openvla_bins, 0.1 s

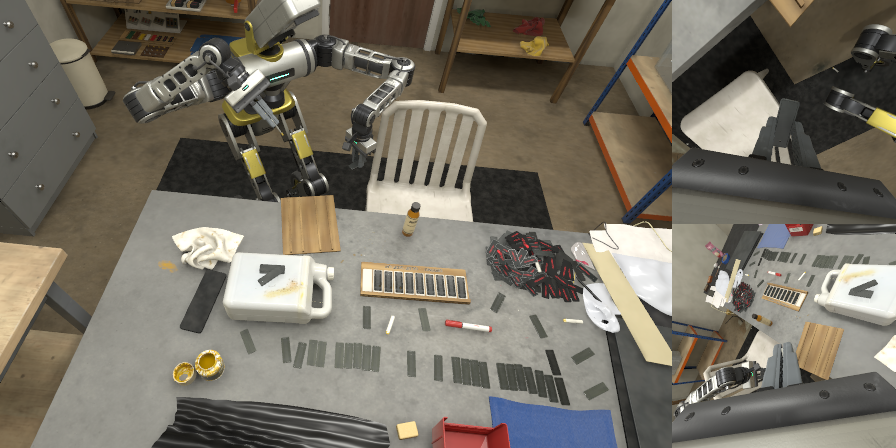R -165 -268 1071, 61 68 40, -73 68 -5, 1. L 80 -227 1484, -5 58 81, -63 -65 43, 23. Base. Camera 1848, 4 -59 -81

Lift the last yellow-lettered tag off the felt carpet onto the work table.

127 128 128 128 128 128 1 128 128 128 128 128 128 31 130 128 127
